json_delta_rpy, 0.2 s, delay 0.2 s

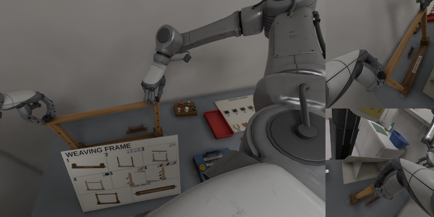R 489 -263 307, 0 -1 -100, -34 94 -1, 21, tips 15 31 134, 25 68 134, 7 70 135, -11 46 60. L 637 130 309, 0 0 -100, -63 78 0, 21, tips 15 -31 134, 25 -69 135, 6 -67 135, -11 -47 60. Base. Head -34 49. Camera 121 -46 736, 54 -37 -75, -56 -83 0

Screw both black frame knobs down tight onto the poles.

{"right": {"position": {"x": 0.1, "y": -0.3, "z": 0.0}, "rotation": {"roll": 0.4, "pitch": 0.1, "yaw": -19.8}, "grip": 0.06, "thumb": {"thumb_x": -1.0, "thumb_y": -6.8, "thumb_z": 2.9}, "index": {"index_x": 0.0, "index_y": 3.0, "index_z": 1.2}, "middle": {"middle_x": 0.0, "middle_y": 2.8, "middle_z": 2.3}}, "left": {"position": {"x": -0.4, "y": 0.0, "z": 0.0}, "grip": 0.06, "thumb": {"thumb_x": -1.1, "thumb_y": 1.1, "thumb_z": 0.3}, "middle": {"middle_x": 0.1, "middle_y": -1.0, "middle_z": 1.0}}, "base": {"forward": -0.1, "left": 0.1, "turn_left": 0.0}}
